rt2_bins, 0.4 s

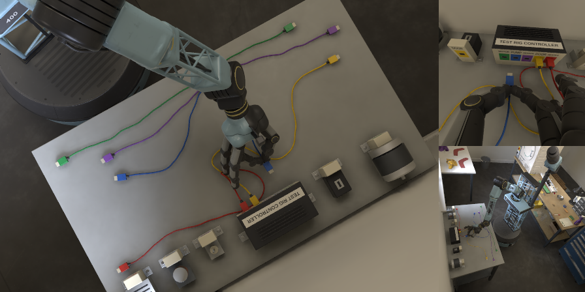R 839 130 62, 68 -18 -72, -26 -97 -1, 0, tips 0 -13 175, 30 95 176, 0 6 177, -30 95 176. Base. Camera 820 -11 1486, -6 6 -100, 72 70 0

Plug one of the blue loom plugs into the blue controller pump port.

0 143 118 125 128 129 122 255 128 116 136 128 125 129 128 143 142 128 125 129 128 128 128
